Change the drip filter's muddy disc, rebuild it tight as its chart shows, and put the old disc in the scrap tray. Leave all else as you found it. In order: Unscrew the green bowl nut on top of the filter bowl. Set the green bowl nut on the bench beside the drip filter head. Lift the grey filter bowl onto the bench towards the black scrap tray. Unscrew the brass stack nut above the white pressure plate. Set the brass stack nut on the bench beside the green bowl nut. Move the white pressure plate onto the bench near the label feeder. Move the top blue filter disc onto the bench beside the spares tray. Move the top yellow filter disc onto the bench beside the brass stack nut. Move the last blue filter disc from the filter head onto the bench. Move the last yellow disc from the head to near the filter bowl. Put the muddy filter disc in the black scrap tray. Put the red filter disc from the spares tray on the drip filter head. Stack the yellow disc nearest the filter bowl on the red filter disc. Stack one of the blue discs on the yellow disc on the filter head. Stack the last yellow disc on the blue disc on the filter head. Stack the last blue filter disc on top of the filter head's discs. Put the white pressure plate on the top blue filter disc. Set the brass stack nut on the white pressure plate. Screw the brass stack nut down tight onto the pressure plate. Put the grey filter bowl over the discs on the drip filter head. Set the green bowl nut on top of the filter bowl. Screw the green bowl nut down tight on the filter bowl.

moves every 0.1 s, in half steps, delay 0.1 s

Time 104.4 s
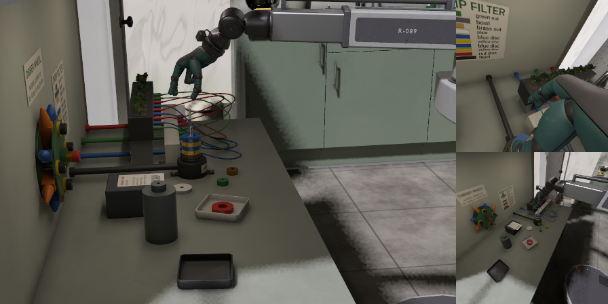C519 R469604684476593473430502571065t515507622i523588623m506588623r492531578l482532570e526559679

R519522515493520508500
R508528507495518507500
R501520502
hold
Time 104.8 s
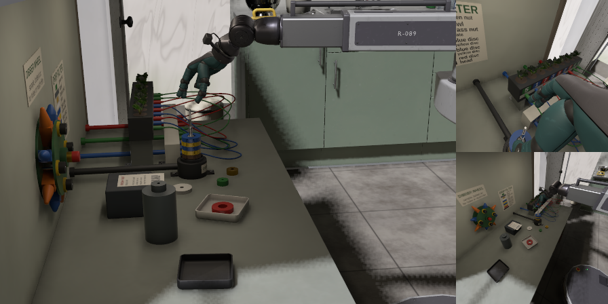C519 R472608687466590473441502581065t515507622i523588623m506588623r492531578l482532570e533564679

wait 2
Rt500499500i500501500
Rt500496500i499505499m499490498
Rt500490501i496510498m498474492
Rt500486500i495513496m499460481
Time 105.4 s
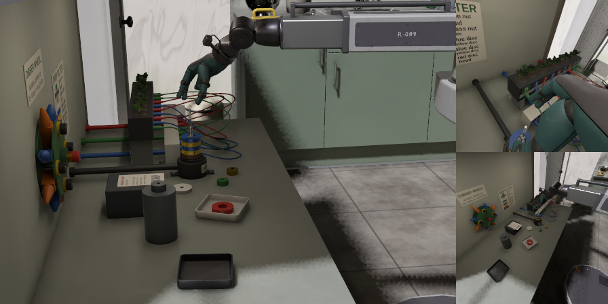C519 R472608687466590473441502581066t515504622i522592622m505578621r492531578l482532570e533565679

Rt500487500i494511497m500461472
Rt500491499
Ri497503499m502489487
Rm500495492
